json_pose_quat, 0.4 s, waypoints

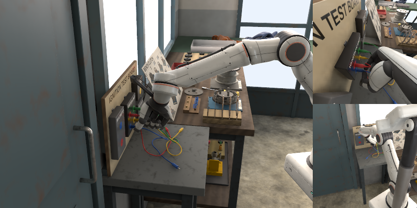R 759 -236 97, 51 -5 -86, -46 -86 -22, 0, tips 24 52 154, 25 83 156, 9 61 106, -14 57 94, -30 56 85. Base. Camera 867 906 724, -14 -90 -41, -99 16 -1
{"arm": {"position": [0.759, -0.236, 0.097], "rotation": [0.046, -0.929, 0.259, -0.260], "gripper": 0.000, "thumb": [0.024, 0.052, 0.154], "index": [0.025, 0.083, 0.156], "middle": [0.009, 0.061, 0.106], "ring": [-0.014, 0.057, 0.094], "little": [-0.030, 0.056, 0.085]}, "base": [0.000, 0.000, 0.000]}

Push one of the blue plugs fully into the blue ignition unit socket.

{"arm": {"gripper": 0.001, "thumb": [0.024, 0.050, 0.154], "index": [0.027, 0.075, 0.157], "middle": [0.009, 0.062, 0.106], "ring": [-0.014, 0.058, 0.093], "little": [-0.031, 0.056, 0.084]}}
